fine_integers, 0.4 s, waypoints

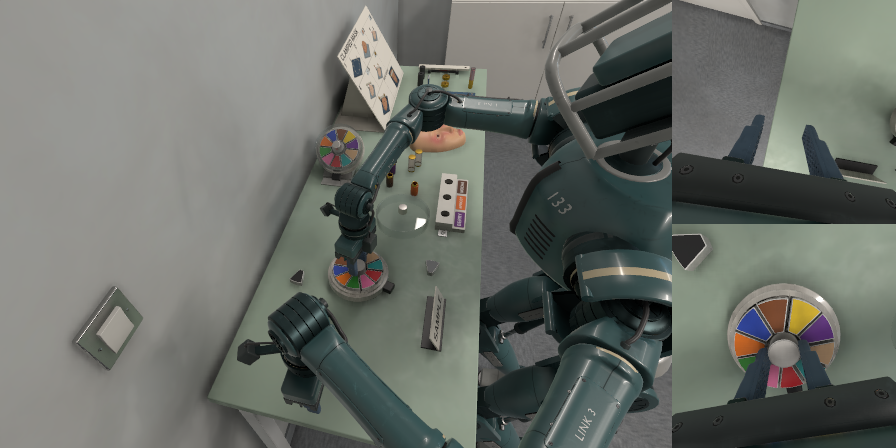R 472 25 850, 0 1 -100, -25 -97 -1, 35. L 450 368 971, 0 0 -100, 0 -100 0, 47. Base. Camera 305 584 1620, 24 -64 -73, -96 -26 -9
47172,2503,85034,-31076,4002,-37,3530,45016,36831,97067,-31382,-1,52,4750,0,0,0

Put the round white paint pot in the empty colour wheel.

47161,2523,84932,-31088,3996,-59,4830,45003,36848,97031,-31378,-6,59,4750,0,1,1
